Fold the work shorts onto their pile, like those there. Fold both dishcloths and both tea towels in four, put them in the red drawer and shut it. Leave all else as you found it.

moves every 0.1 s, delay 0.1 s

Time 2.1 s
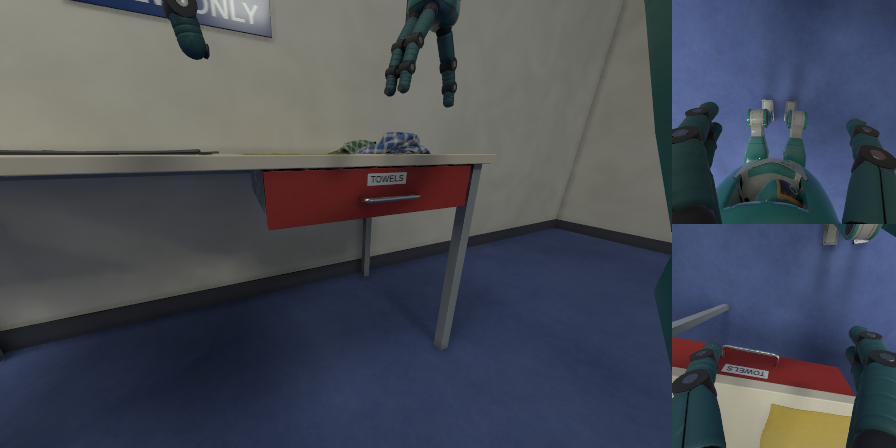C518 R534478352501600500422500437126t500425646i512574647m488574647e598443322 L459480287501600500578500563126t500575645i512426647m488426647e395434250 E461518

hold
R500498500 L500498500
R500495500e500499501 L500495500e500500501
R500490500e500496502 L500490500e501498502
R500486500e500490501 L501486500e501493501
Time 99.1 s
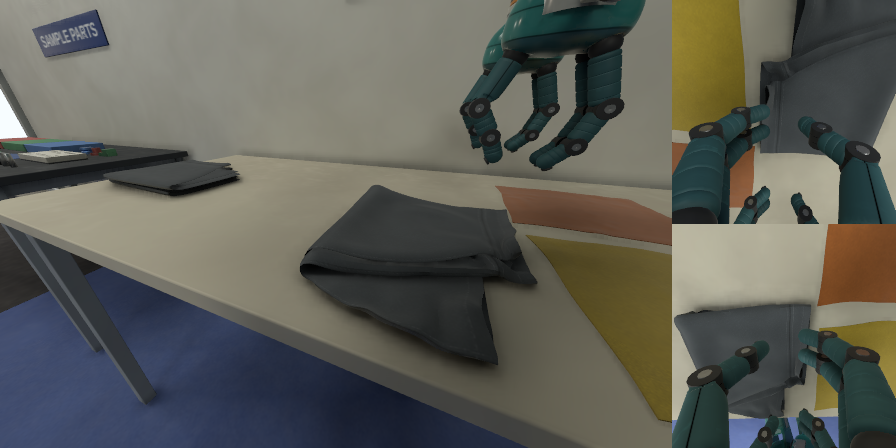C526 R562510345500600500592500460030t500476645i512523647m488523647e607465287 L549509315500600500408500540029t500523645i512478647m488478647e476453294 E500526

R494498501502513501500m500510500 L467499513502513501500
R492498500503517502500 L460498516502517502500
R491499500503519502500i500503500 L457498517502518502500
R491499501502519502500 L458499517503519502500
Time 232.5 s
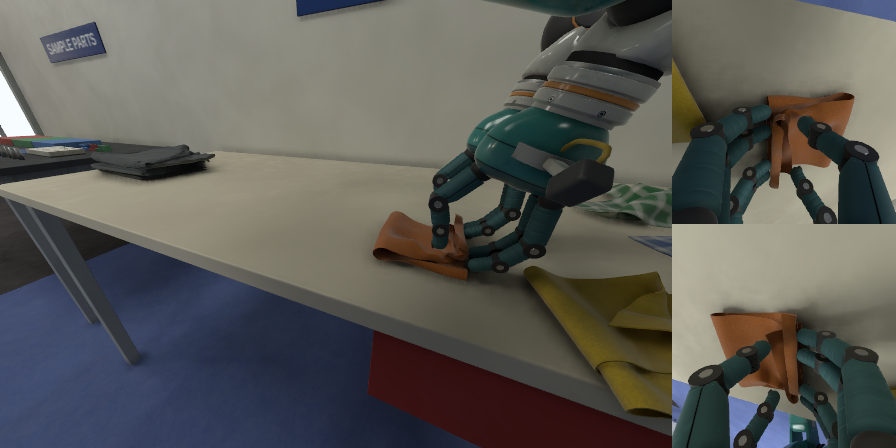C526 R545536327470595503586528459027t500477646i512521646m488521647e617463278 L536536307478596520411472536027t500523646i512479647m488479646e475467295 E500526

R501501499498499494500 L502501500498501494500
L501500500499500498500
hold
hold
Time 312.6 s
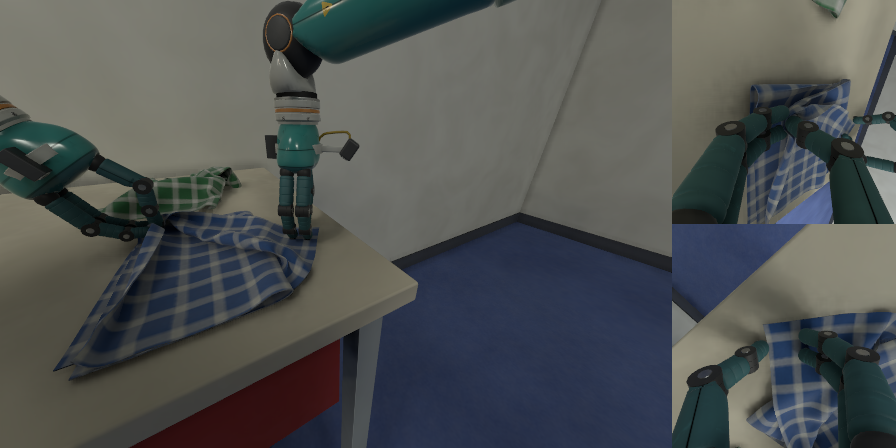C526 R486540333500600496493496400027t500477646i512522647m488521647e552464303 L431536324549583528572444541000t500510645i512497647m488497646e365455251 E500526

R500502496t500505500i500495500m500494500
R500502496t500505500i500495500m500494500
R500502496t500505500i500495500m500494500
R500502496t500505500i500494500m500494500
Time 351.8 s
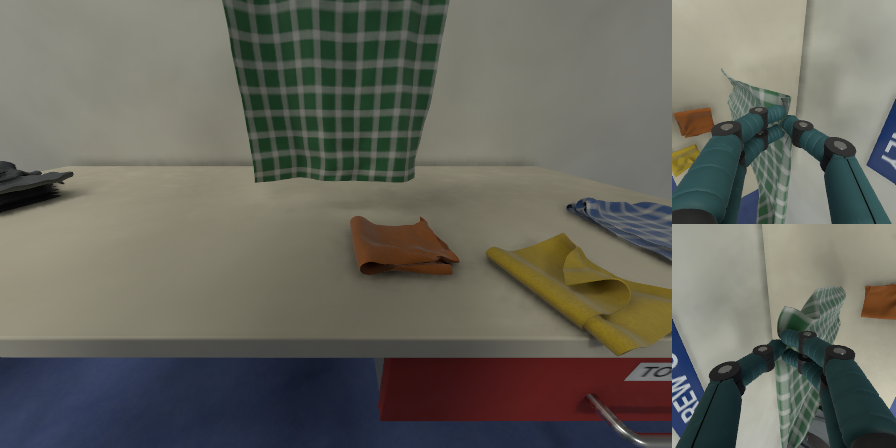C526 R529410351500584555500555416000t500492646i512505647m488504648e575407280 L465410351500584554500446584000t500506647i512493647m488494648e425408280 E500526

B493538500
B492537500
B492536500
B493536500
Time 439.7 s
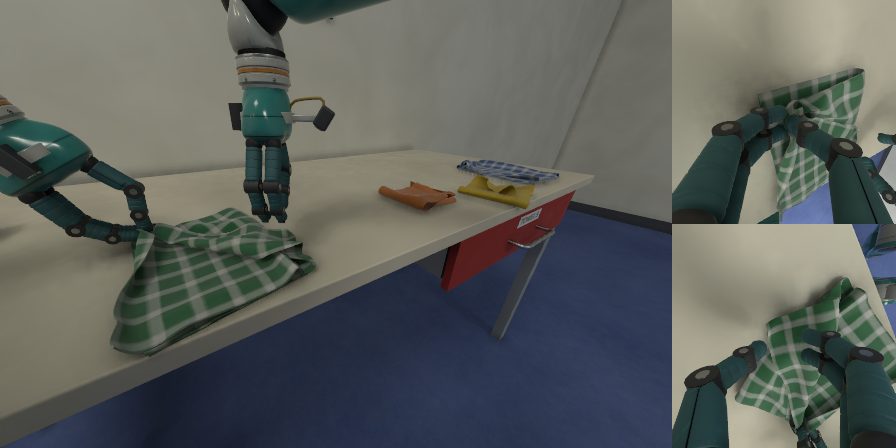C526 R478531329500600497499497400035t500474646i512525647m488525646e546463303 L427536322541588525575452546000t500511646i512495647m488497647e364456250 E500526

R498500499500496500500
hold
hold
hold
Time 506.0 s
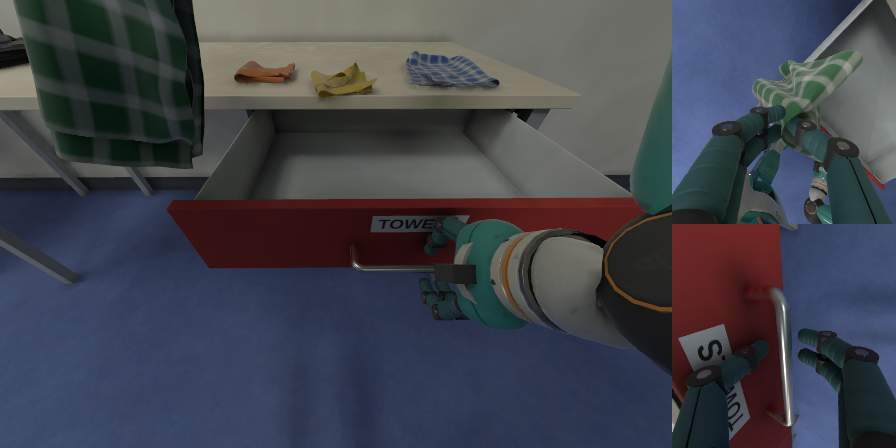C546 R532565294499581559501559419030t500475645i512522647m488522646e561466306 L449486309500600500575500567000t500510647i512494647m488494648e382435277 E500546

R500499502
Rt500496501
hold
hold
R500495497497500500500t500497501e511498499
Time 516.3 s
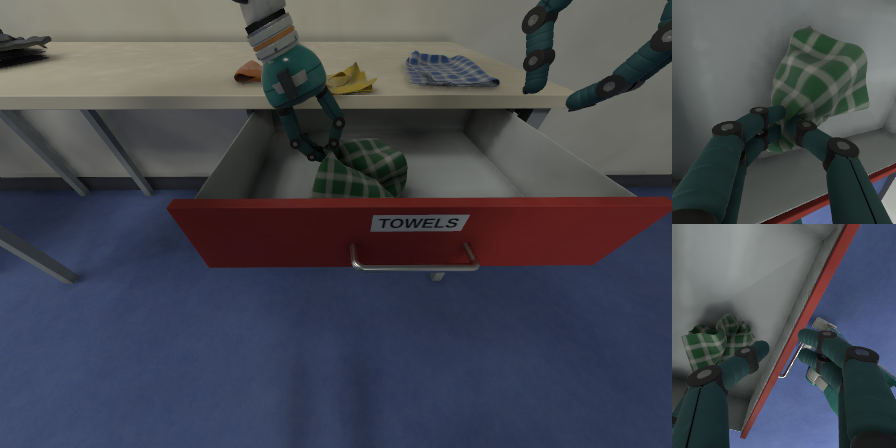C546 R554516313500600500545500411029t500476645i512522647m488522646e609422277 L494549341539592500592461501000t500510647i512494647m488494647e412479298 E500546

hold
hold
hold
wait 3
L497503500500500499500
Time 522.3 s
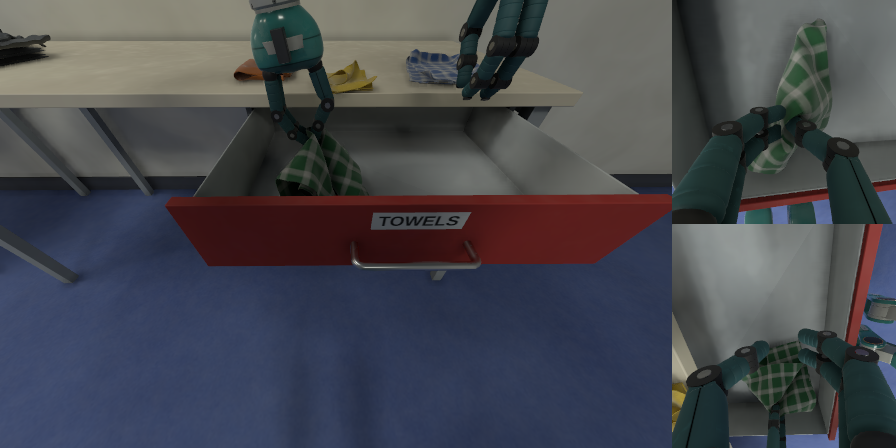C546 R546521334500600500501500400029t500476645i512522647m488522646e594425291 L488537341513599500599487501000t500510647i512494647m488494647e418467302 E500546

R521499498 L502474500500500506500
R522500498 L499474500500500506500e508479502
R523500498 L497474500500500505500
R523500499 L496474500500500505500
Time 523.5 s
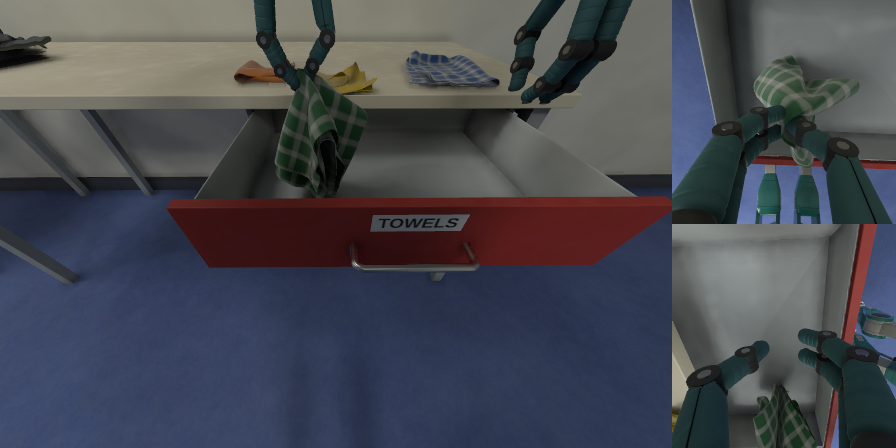C546 R562521333500600500501500400029t500476645i512522647m488522646e605426284 L486520341500600500600500501000t500509647i512494647m488494647e422455304 E500546

hold
hold
hold
hold
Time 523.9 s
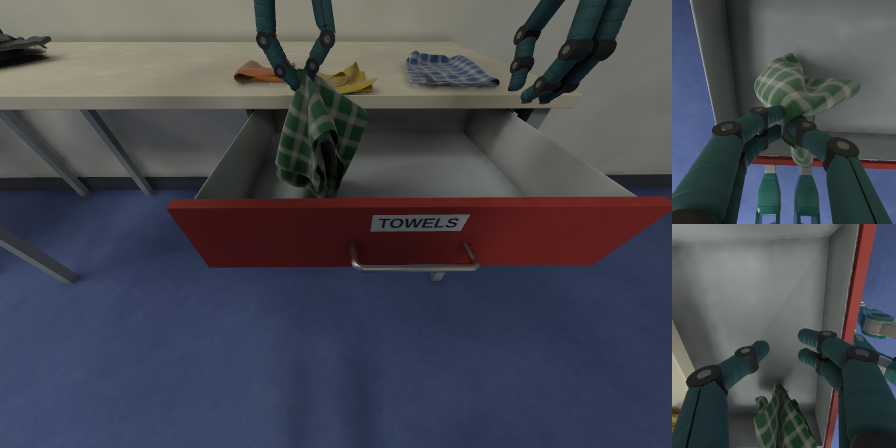C546 R561521333500600500501500400029t500476645i512522647m488522646e604426284 L486520341500600500600500501000t500509647i512494647m488494647e422455304 E500546

hold
hold
hold
hold
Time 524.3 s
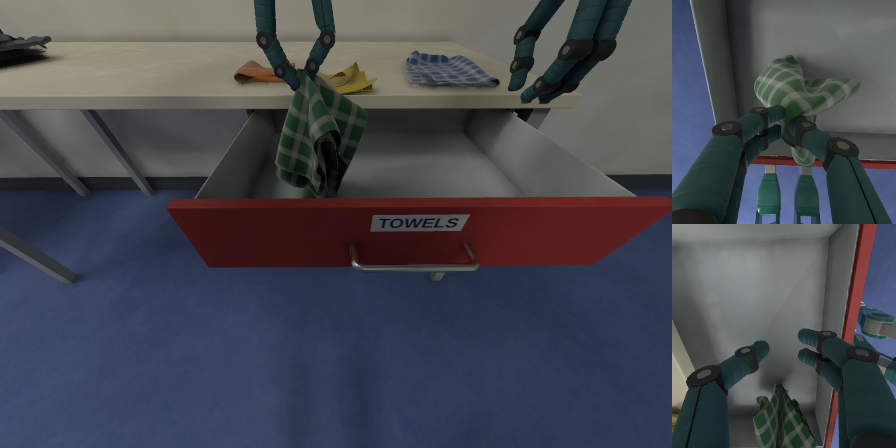C546 R561521333500600500501500400029t500476645i512522647m488522646e604426284 L486520341500600500600500501000t500509647i512494647m488494647e422455304 E500546

hold
hold
R499500503500498503500t500495500i500506500m500505500
R498500506499497506500
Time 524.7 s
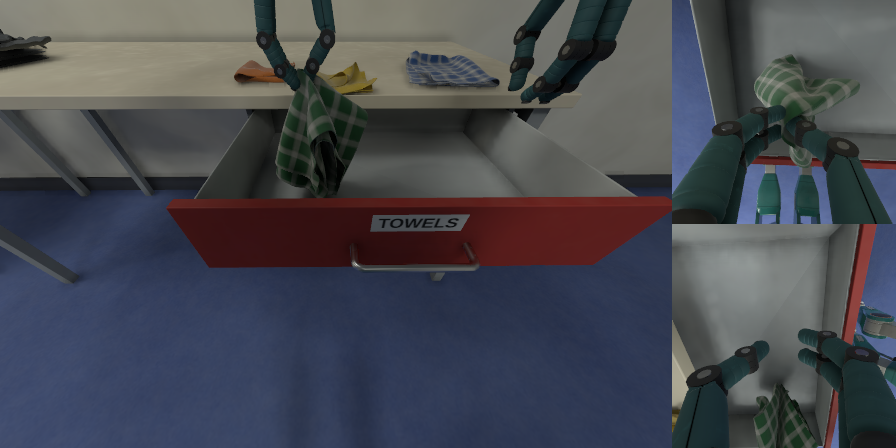C546 R561521333499600500501500400030t500476645i512523647m488522646e604426284 L486520341500600500600500501000t500509647i512494647m488494647e422455304 E500546

R496501509498495509500i500504500
R494501512497494513500m500502500
R492502513497493514500
R490503512497493514500
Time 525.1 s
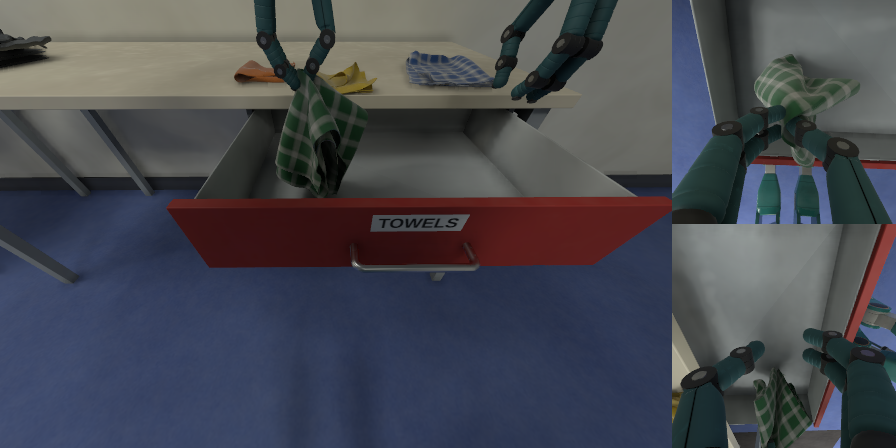C546 R558522338481598495511497401039t500471645i512527647m488527646e607433285 L486520341500600500600500501000t500509647i512494647m488494647e422455304 E500546

R487503511497493514500
R486503510498493514500
R486504510498493514500
R486504510497493514500
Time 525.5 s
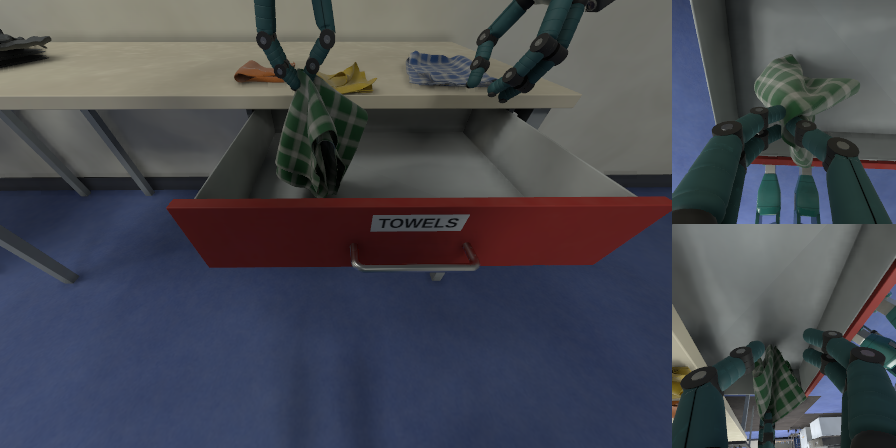C546 R552523342462592487523496403039t500471645i512527647m488527646e606442288 L486520341500600500600500501000t500509647i512494647m488494647e422455304 E500546

R484504510497494514500
R483505510497494514500
R482505510496495515500
R481505509495497515500
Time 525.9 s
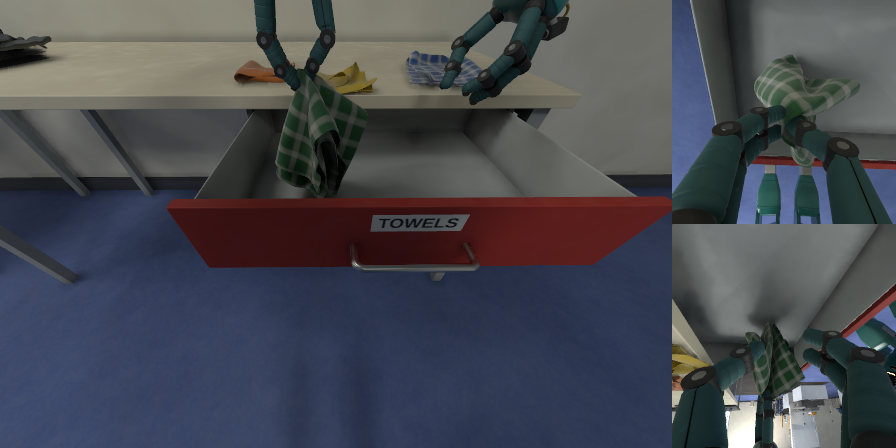C546 R544525347444580478532497405039t500471645i512527647m488527646e601453294 L486520341500600500600500501000t500509647i512494647m488494647e422455304 E500546

R480506508495499514500
R477507507495500514500
R474508506494500515500
R471508506494501515500
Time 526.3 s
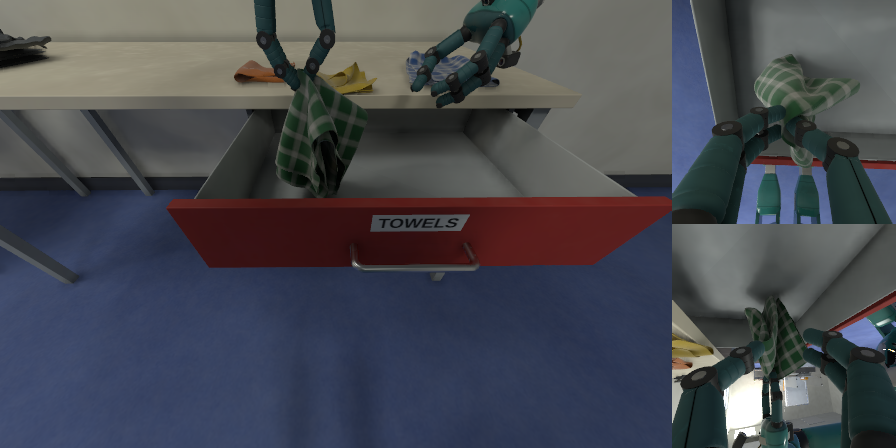C546 R535527349430566472534496406039t500471645i512527647m488527646e594462297 L486520341500600500600500501000t500509647i512494647m488494647e422455304 E500546

R469509505494501514500
R469508505494500514500
R475507503496500511500
R484505502498500507500 L499500500
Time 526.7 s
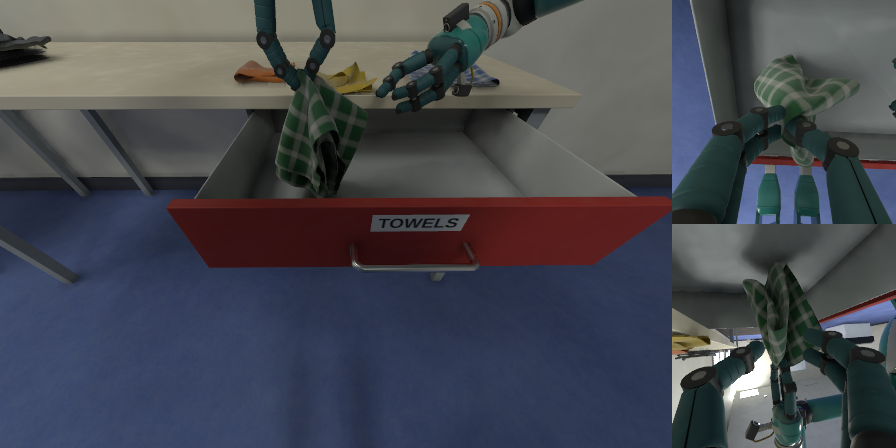C546 R521530351418547467535495406039t500471645i512527647m488527646e580476301 L486520341500600500600500501000t500509647i512494647m488494647e422455304 E500546

R493502501
R498501500499501501500
hold
R500500500500500500500
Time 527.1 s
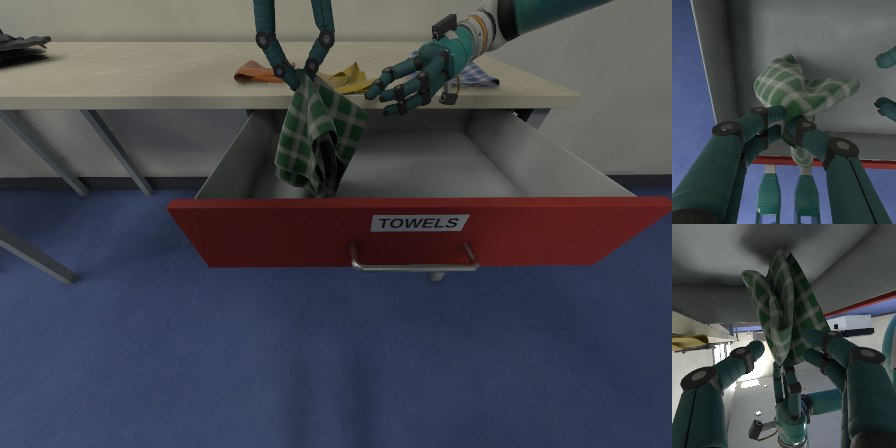C546 R518531352416542467534495406039t500471645i512527647m488527646e574480301 L486520341500600500600500501000t500509647i512494647m488494647e422455304 E500546

hold
hold
hold
hold
hold
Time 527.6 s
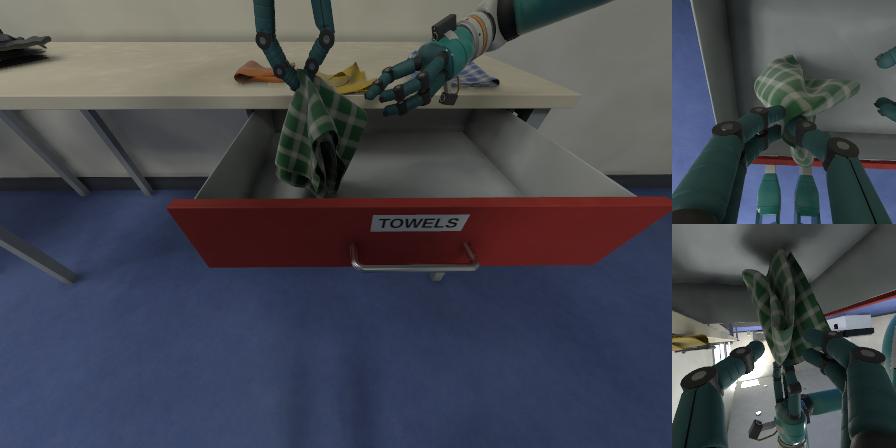C546 R518531352416542467535495406039t500471645i512527647m488527646e574480301 L486520341500600500600500501000t500509647i512494647m488494647e422455304 E500546

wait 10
R497502499
R493503498
R489505496
R487506495
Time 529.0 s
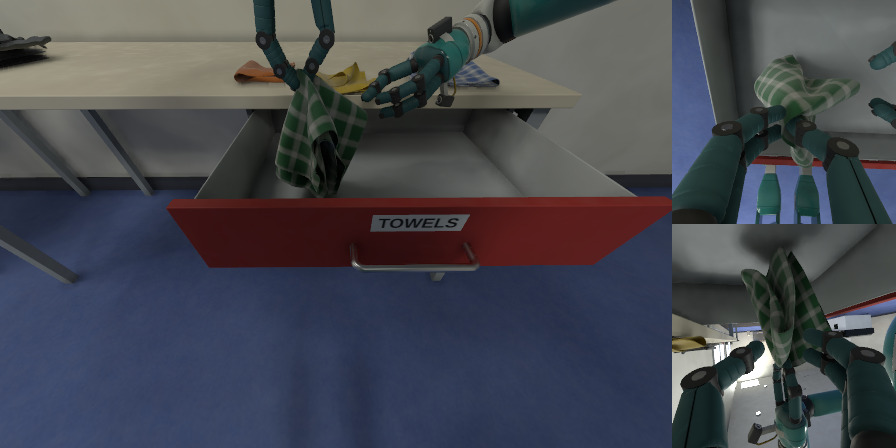C546 R515532351416543467535495406039t500471645i512527647m488527646e574481301 L486520341500600500600500501000t500509647i512494647m488494647e422455304 E500546

R486507494
R486507494
R485507494
R486506495e498499501
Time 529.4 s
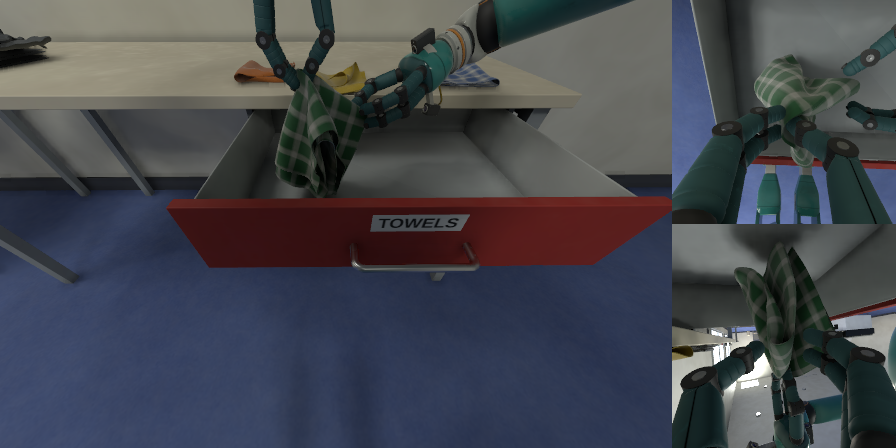C546 R509535348416543467535495406039t500471645i512527647m488527646e575482301 L486520341500600500600500501000t500509647i512494647m488494647e422455304 E500546

R489504496
R493502497
R497502498
R500501500
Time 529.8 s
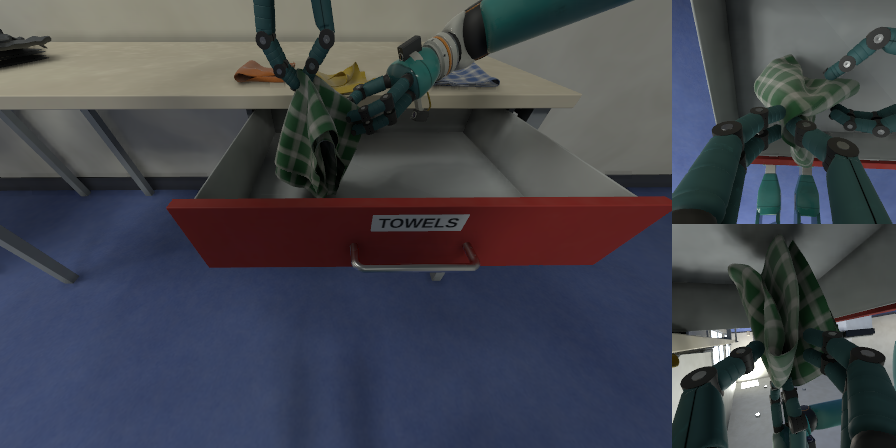C546 R505537347416543467535495406039t500471645i512527647m488527646e574481301 L486520341500600500600500501000t500509647i512494647m488494647e422455304 E500546

hold
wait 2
Rt500505500i500494500m500495500
hold
Ri500494500m500495500
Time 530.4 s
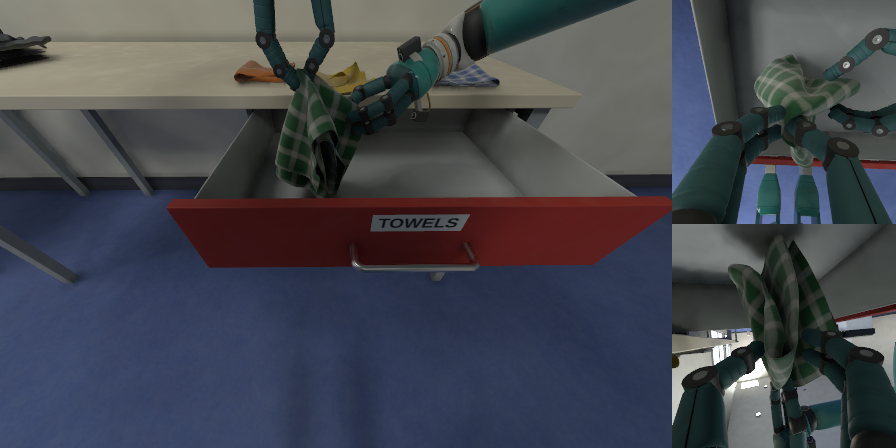C546 R505537347416543467535495406032t500475645i512524647m488524646e574481301 L486520341500600500600500501000t500509647i512494647m488494647e422455304 E500546

Rt500504500i500494500m500495500
Rt500504500i500494500m500495500
Rt500504500i500494500m500495500
Rt500504500i500494500m500495500
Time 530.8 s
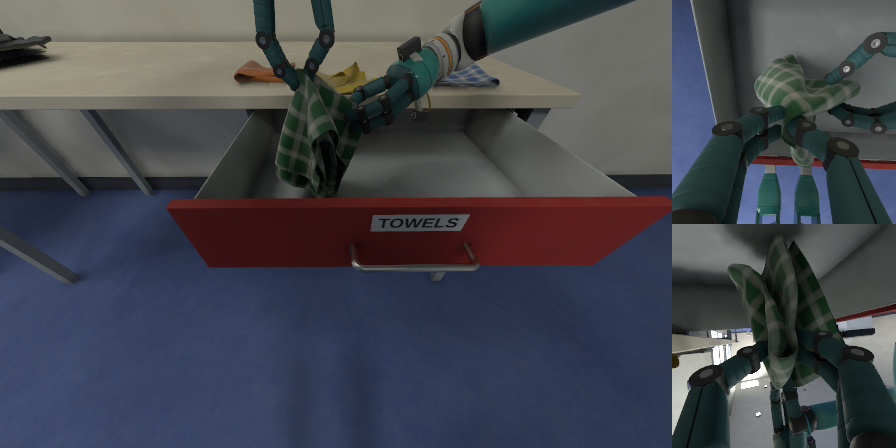C546 R505537347416543467535495406023t500479645i512518647m488519646e574481301 L486520341500600500600500501000t500509647i512494647m488494647e422455304 E500546

Rt500504500i500494500m500495500
Rt500504500i500494499m500495500
Rt500504500i500494499m500495500
Rt500504500i500495500m500495500
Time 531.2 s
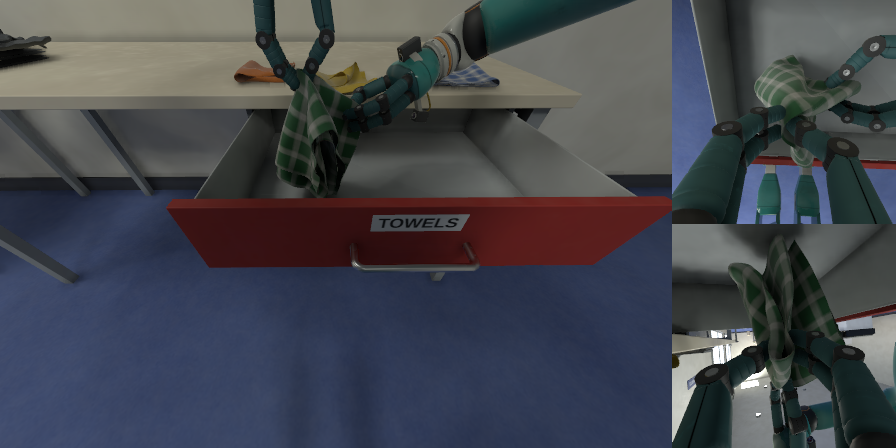C546 R505537347416543467535495406011t500484645i512510646m488513647e574481301 L486520341500600500600500501000t500509647i512494647m488494647e422455304 E500546

Rt500504500i500495500m500495500
Rt500505500i500495500m500495500
Rt500505500i500495500m500495500
Rt500505500i500494500m500494500
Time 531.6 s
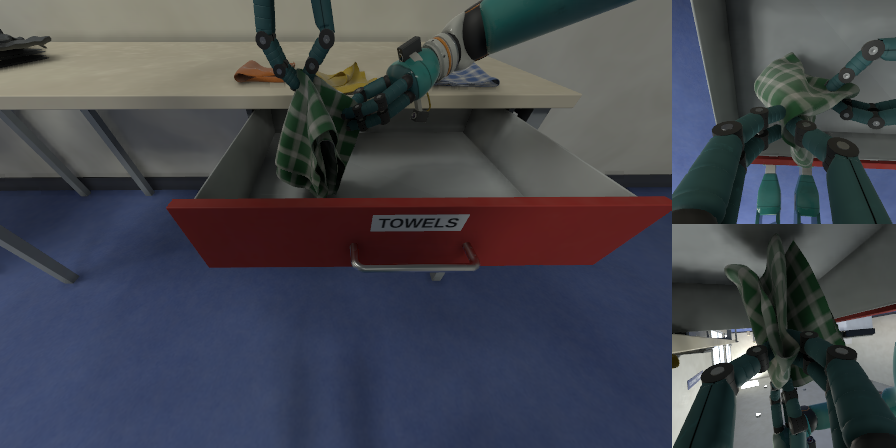C546 R505537347416543467535495406002t500488646i512506647m488508647e574481301 L486520341500600500600500501000t500509647i512494647m488494647e422455304 E500546

Rt500506499m500494499
Rt500502499m500493499
Rt500506498i500494497m500495498
Rt500510496i500491496m500492497
Rt500514494i500488494m500490495
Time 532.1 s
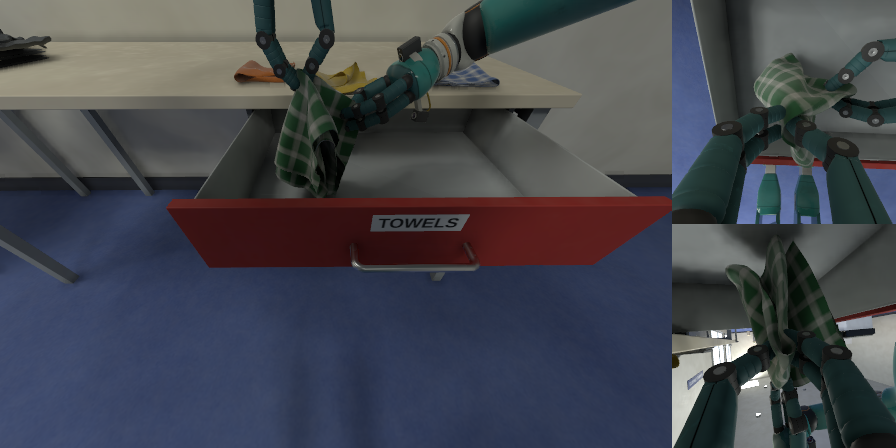C546 R505537347416543467535495406000t500488647i512505648m488506648e574481301 L486520341500600500600500501000t500509647i512494647m488494647e422455304 E500546

hold
hold
Ri500489495
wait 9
R501499499500501499500 L501500499500503500500
R502497498501501498500 L501500499500507500500
R503495497501502496500 L501499498500511500500
R503493496501503495500 L502499497500514500500
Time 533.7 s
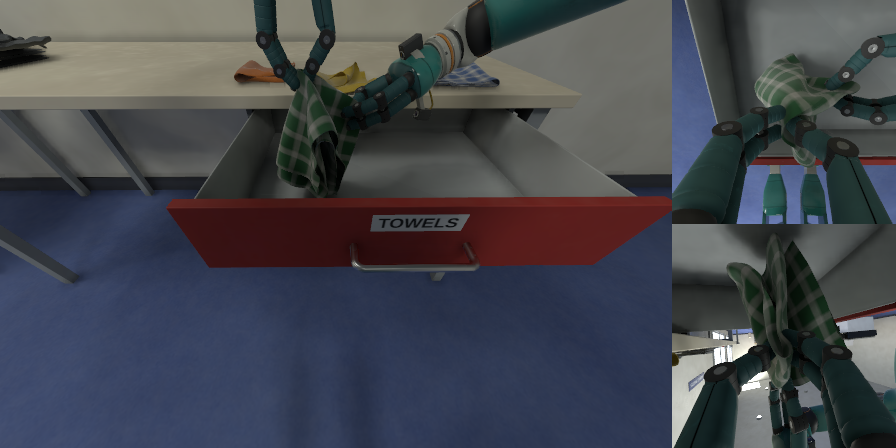C546 R506536346416545468533495406000t500488647i512505648m488506648e577480301 L487520341500600500600500494000t500509647i512494647m488494647e422455304 E500546

R504492495501503495500 L502499497500515500500
R504493495502503495500 L502499497500515500500
R504494495502503495500 L501500497500515500500
R504493495501503495500 L501500497500515500500
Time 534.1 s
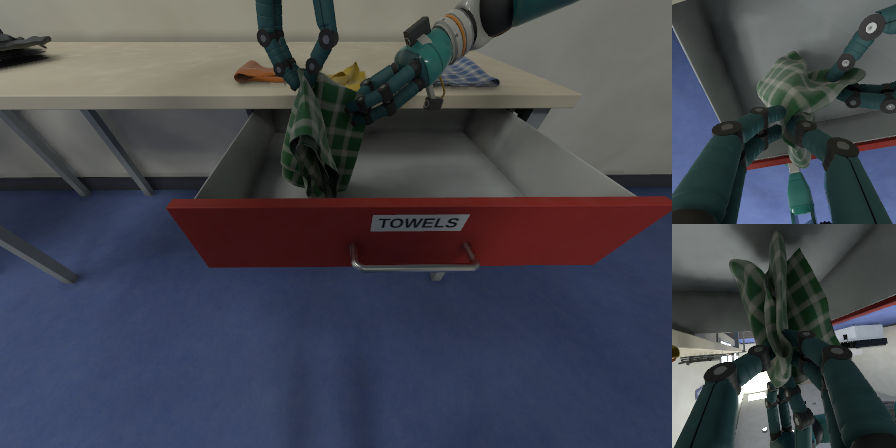C546 R508533344419553474528495404000t500488647i512505648m488506648e587471299 L487520339500600500595500468000t500509647i512494647m488494647e422455304 E500546

R504493494501503495500 L502499496500515500500
R504493494501503495500 L502499496500515500500
R504493494501503496500 L502499497500515500500
R504493494502503496500 L502500496499515500500
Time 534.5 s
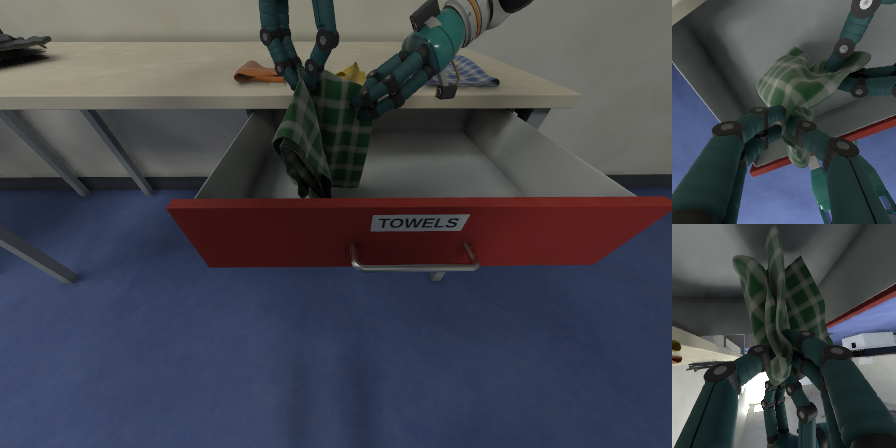C546 R510530342422558478523494403000t500488647i512505648m488506648e592466298 L488519338500600500586500450000t500509647i512494647m488494647e421455304 E500546

R504494494502503495500 L502500496499515500500
R503493494501503495500 L502500496500515500500
R503493493501503495500 L502499496500516500500
R503493493501503495500 L501499496500515500500
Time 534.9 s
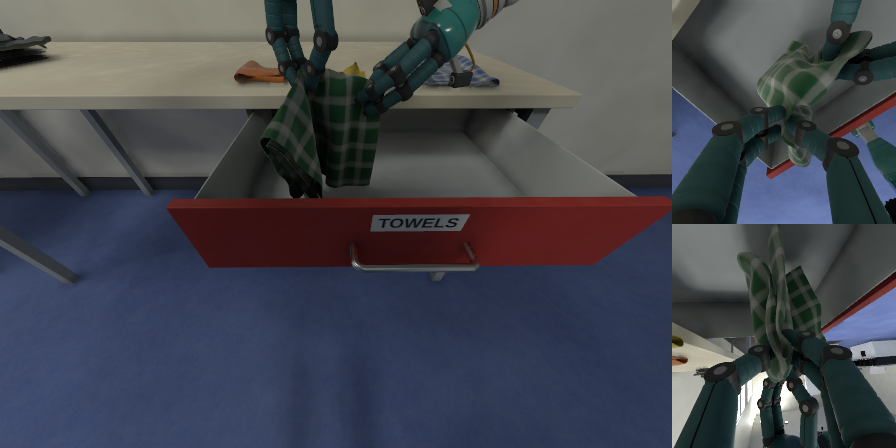C546 R511527339426565484517496402000t500488647i512504648m488506648e597457296 L489519336500600500570500428000t500509647i512494647m488494647e422456304 E500546

R504494493501503495500 L502500495500515500500
R503494493502503495500 L502500495500515500500
R503493493502504495500 L502499495500515500500
R503493493501504495500 L502499495500515500500
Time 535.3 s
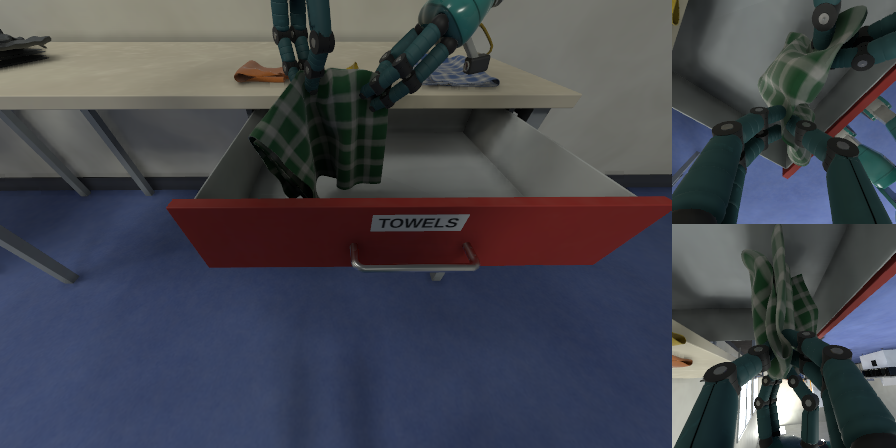C546 R513525336430570489513497401000t500488647i512504648m488506648e599451294 L490519334500600500554500416000t500509647i512494647m488494647e421456304 E500546

R503494492501503494500 L502500495500515500500
R503494492501503494500 L502500495500515501500
R504493492501503495500 L502499495500515500500
R504493492502503495500 L503499494500515500500
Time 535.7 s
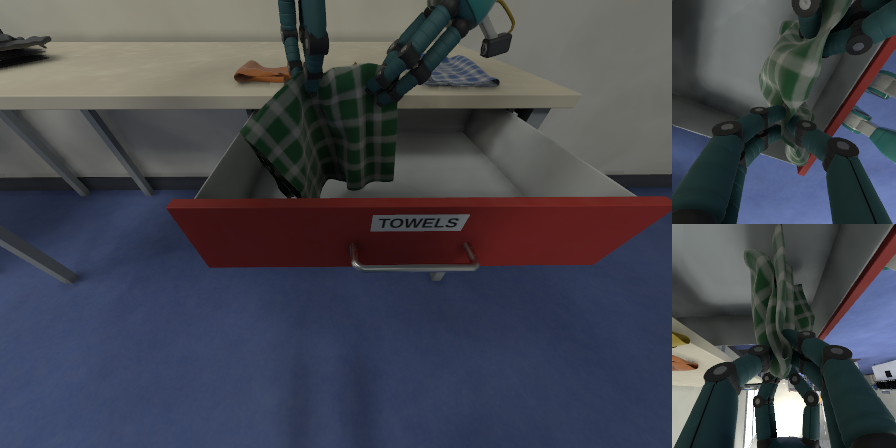C546 R514522333435576494507498400000t500488647i512504648m488506648e601443292 L491519332500600500533500406000t500509647i512494647m488494647e421456304 E500546

R503494492502503495500 L502500494500515500500
R502494492501503495500 L502500494500515500500
R502495493501502496500 L502500496500511500500
R502497496501501498500 L501500497500507500500
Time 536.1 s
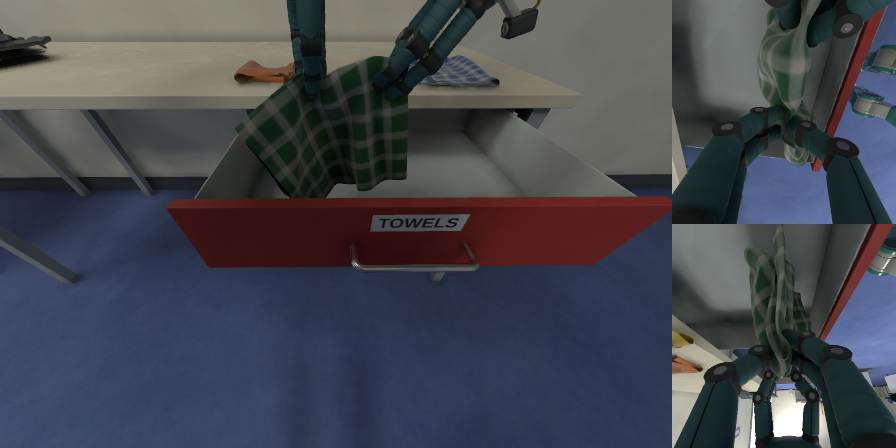C546 R516519330441581499502500400000t500488647i512504648m488506648e601435290 L492519329500600500511500401000t500509647i512494647m488494647e421456304 E500546

R501499498500501499500
L500500500500501500500
hold
hold
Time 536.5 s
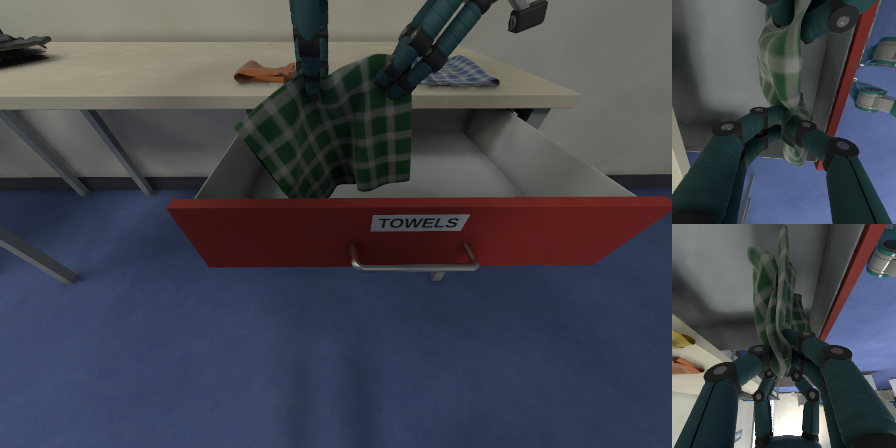C546 R516519329442581500501500400000t500488647i512504648m488506648e600432289 L492519329500600500506500400000t500509647i512494647m488494647e421456304 E500546

hold
hold
hold
hold
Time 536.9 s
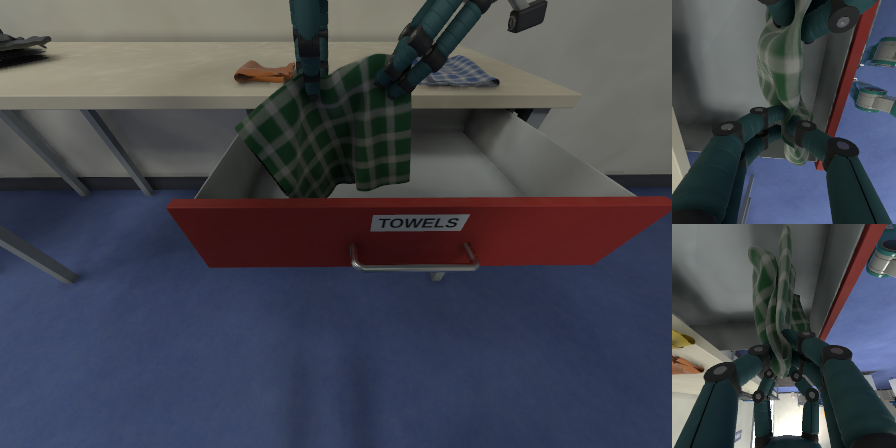C546 R516519329442581500501500400000t500488647i512504648m488506648e600432289 L492519329500600500506500400000t500509647i512494647m488494647e421456304 E500546

hold
hold
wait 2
R498500505 L499499505500500501500
R496500512 L497498512500500502500
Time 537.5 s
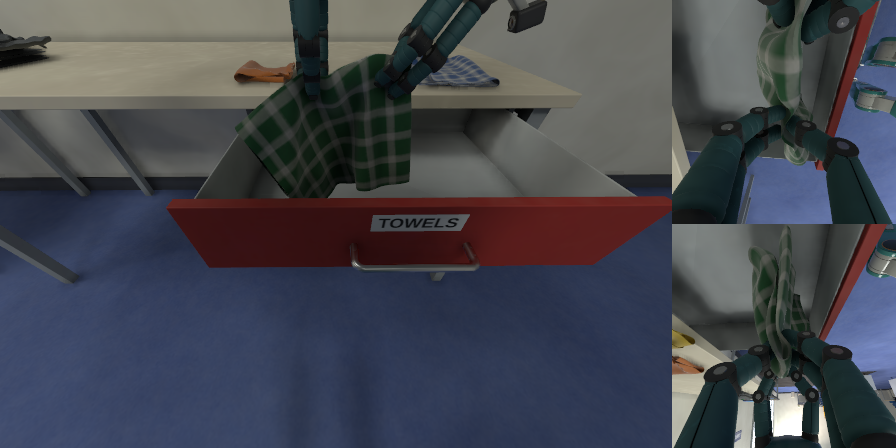C546 R516519329442581500501500400000t500488647i512504648m488506648e600432289 L492519329500600500506500400000t500509647i512494647m488494647e421456304 E500546

R494500518 L494497518500500503500
R493500522 L492498523500500503500
R492500524 L492498525500500503500
R492500525 L492499524500500504500
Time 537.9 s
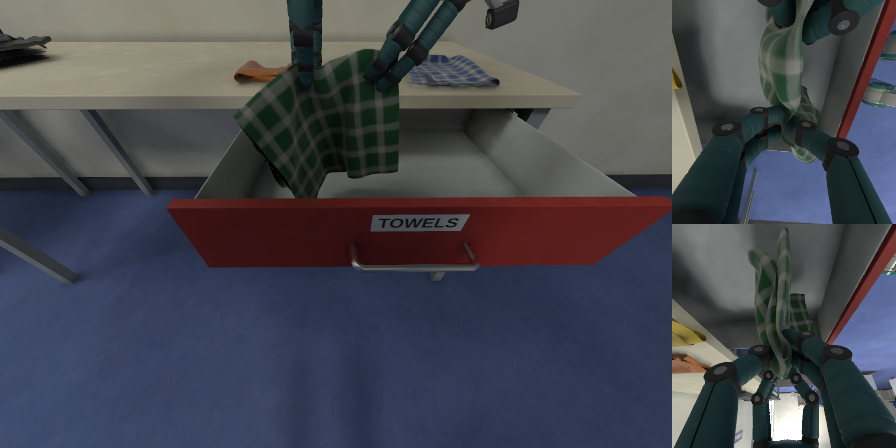C546 R513519338442581500501500400000t500488647i512504648m488506648e596435293 L489518338496600500507500400000t500509647i512494647m488494647e424455304 E500546

R492500524e484507510 L492499523500500504500
R492501523e483507510 L491499523500500504500
R491502524501500500500e483510510 L491501524501500503500
R490505525502500500500e482512510 L490505525502500503500
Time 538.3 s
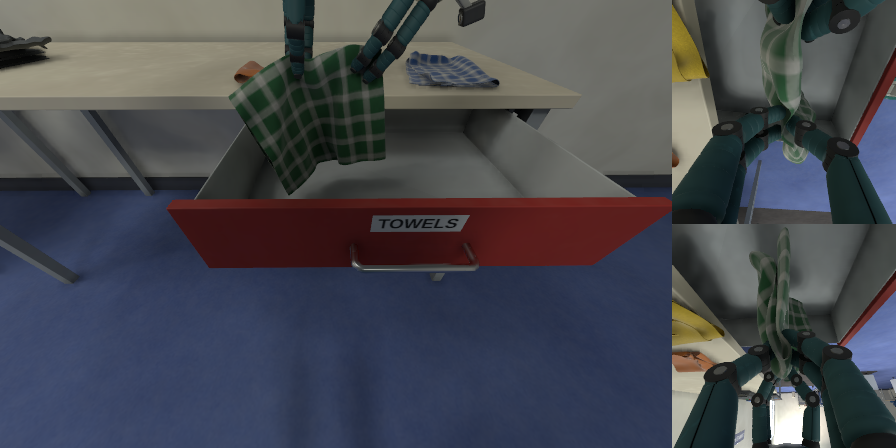C546 R509519350442582500501500400000t500488647i512504648m488506648e587440299 L484518350490599500507500400000t500509647i512494647m488494647e430455305 E500546

R489507526503501500500 L490507525503500503500
R489511523503501500500 L490511523503500502500
R492514517503500500500 L493515517504500502500
R497516509504500500500 L496517509504500502500
